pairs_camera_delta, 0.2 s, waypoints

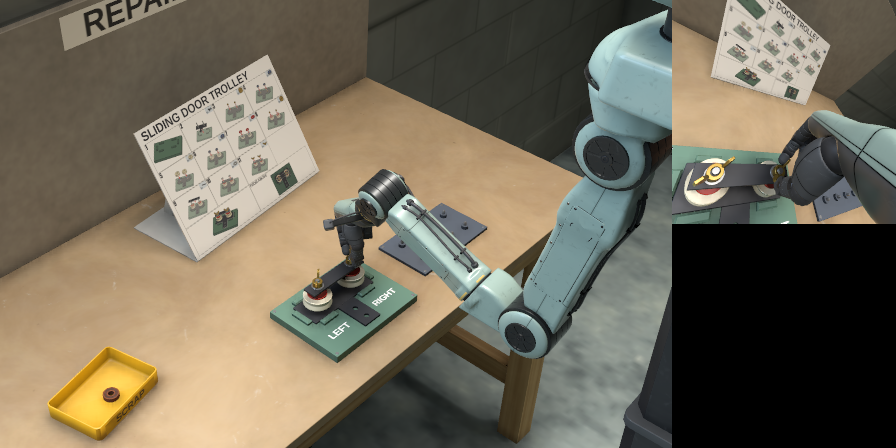R 28 59 2015, -1 79 61, -28 -59 76, 8, tips 14 36 148, 22 75 150, 8 52 87, -13 48 77. Base. Camera 1390, 1 -79 -62

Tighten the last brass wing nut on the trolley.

position x=-1 y=-1 z=-1 rotation rx=-0.1 ry=+7.9 rz=+6.2 grip=-8 thumb thumb_x=+7 thumb_y=+12 thumb_z=-3 index index_x=+0 index_y=-10 index_z=-3 middle middle_x=+0 middle_y=+0 middle_z=-4 ring ring_x=+0 ring_y=+0 ring_z=-2 | base forward=+0 left=+0 turn_left=+0.0
